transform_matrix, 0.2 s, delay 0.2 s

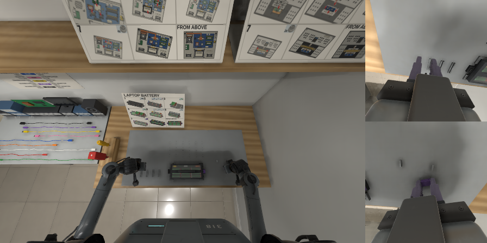R 225 -314 25, 0 0 -100, 31 -95 0, 23. L 227 272 75, 0 0 -100, 1 -100 0, 25. Base. Head 0 69. Camera 216 0 947, 36 0 -93, 0 -100 0
right matrix: 0.949 0.315 -0.001 0.225 0.315 -0.949 0.000 -0.314 -0.001 0.000 -1.000 0.025; gripper: 0.023
left matrix: 1.000 0.010 0.002 0.227 0.010 -1.000 0.001 0.272 0.002 -0.001 -1.000 0.075; gripper: 0.025
base: 0.000 0.000 0.000
head: 0.002 1.200

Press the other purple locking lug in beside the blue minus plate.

right matrix: 0.996 0.094 0.002 0.223 0.094 -0.996 0.000 -0.275 0.002 0.000 -1.000 0.067; gripper: 0.000
head: 0.000 1.200
